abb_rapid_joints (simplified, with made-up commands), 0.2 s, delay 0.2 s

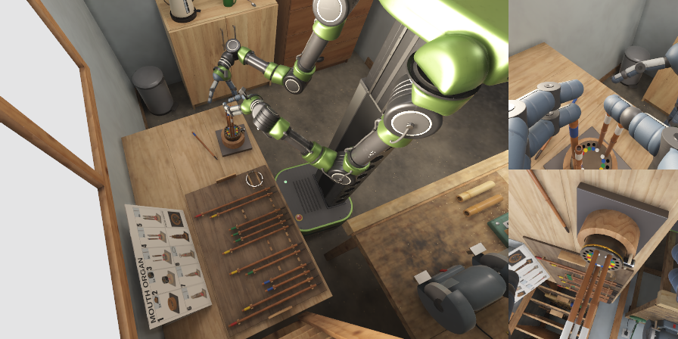R joints 49 6 91 72 -92 134, 465 -379 935, 18 66 -73, -91 -18 -38, 126, tips 0 -75 146, 12 74 147, -12 74 147. L joints -42 2 114 48 -63 61, 461 -221 1079, 66 -62 -43, -69 -72 -1, 18, tips 0 18 146, 12 -17 147, -12 -18 147. Torso joints 692. Base. Camera 559 502 1911, -12 -43 -90, -96 28 0
T_ROB_R: MoveAbsJ [48.5,6.2,91.3,71.6,-91.7,133.6], v10, fine, tool0;
T_ROB_R: g_MoveTo 126.1;
T_ROB_R: Set_thumb [0.0,-74.9,145.6];
T_ROB_R: Set_index [11.5,73.6,146.7];
T_ROB_R: Set_middle [-11.5,73.6,146.7];
T_ROB_L: MoveAbsJ [-41.7,2.1,113.7,48.4,-62.6,61.1], v10, fine, tool0;
T_ROB_L: g_MoveTo 18.1;
T_ROB_L: Set_thumb [0.0,18.0,145.5];
T_ROB_L: Set_index [11.5,-16.8,146.7];
T_ROB_L: Set_middle [-11.5,-17.6,146.7];
Set_torso [692.3];
Set_base [0.0,0.0,0.0];

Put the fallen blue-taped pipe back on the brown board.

T_ROB_R: MoveAbsJ [48.6,6.2,91.4,71.6,-91.7,133.6], v10, fine, tool0;
T_ROB_L: MoveAbsJ [-41.6,2.3,114.3,48.3,-63.0,61.8], v20, fine, tool0;
T_ROB_L: Set_index [11.5,-16.4,146.7];
T_ROB_L: Set_middle [-11.5,-17.6,147.7];
Set_base [0.0,-0.1,0.0];
